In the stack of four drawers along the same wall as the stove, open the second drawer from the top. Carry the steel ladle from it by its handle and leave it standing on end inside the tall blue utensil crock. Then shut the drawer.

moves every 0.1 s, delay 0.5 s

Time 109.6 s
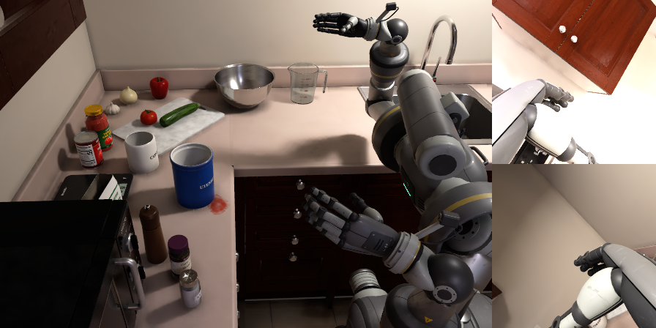C537 R557591535419497442442488581081t513490603i518589604m503590605r489590602l476588586e615671565 L533611373456496590580543541081t513510603i518411604m503411605r489410602l476412586e563702344

hold
R503496500 L502495500e513497490
R506487501500500501500e490491501 L505486500500500501500e533488476
R508479500500500502500e486484500 L507478500500500502500e545479472
R504477499e491480500 L503477500e545475477
R497483500500500499500e496481499 L498483500e542476483
R492491500500500498500e494488498 L494493499500500498500e535482485
R491499499500500498500e492496498 L493501500e523491488
Re494500499 L494503500e509497493
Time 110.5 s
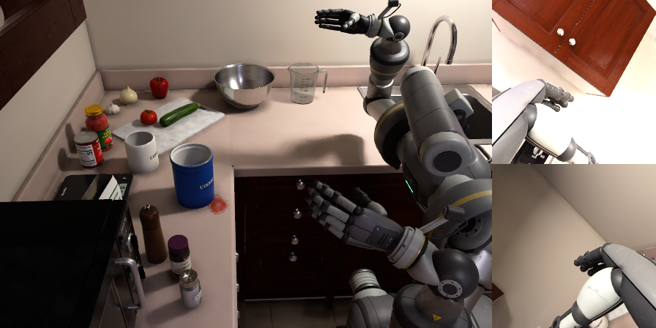C537 R559585535419495442443487581081t513490603i518589604m503590605r489590602l476588586e612667565 L535605373456496590580544541081t513510603i518411604m503411605r489410602l476412586e574697336

hold
hold
R502499500
R498501499499499499500 L499502502499500500500
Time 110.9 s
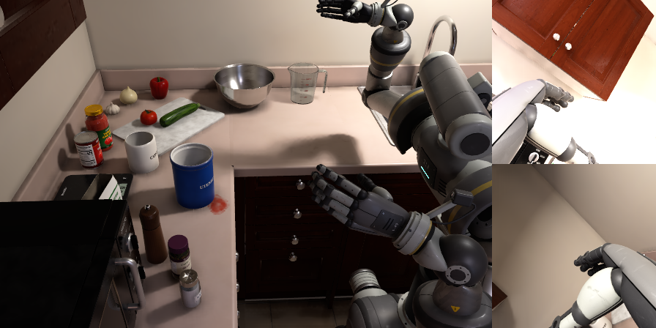C537 R557581535419497441442488581081t513490603i518589604m503590605r489590602l476588586e609662565 L534601373456496590580543541081t513510603i518411604m503411605r489410602l476412586e589689329

R492503498495498497500 L494509507495500501500
R487504496491496495500 L489517513490500503500
R482506494488493492500 L485526519485501504500
R478509493485492490500 L483532523483501505500
